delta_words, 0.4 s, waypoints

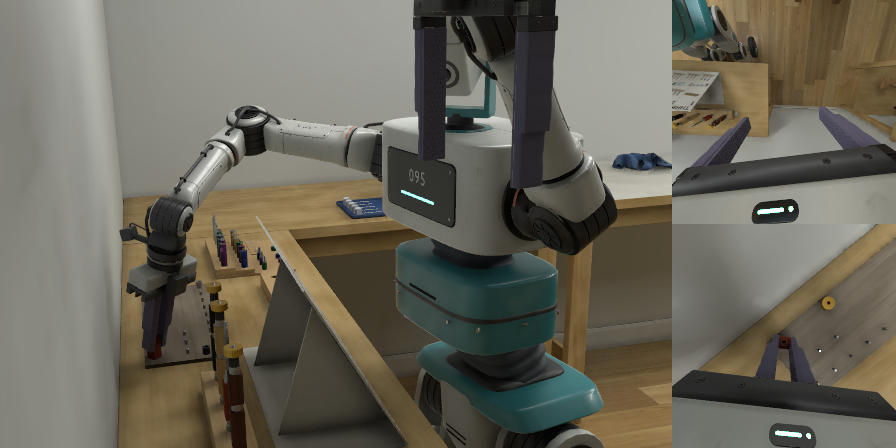R -354 593 1351, -23 96 14, 54 0 84, 18. L 116 126 660, 0 100 0, 42 0 -91, 128. Base. Camera 635, -1 27 96, 100 2 0

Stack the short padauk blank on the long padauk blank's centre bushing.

R up 12 near 1 close 18 B500500500
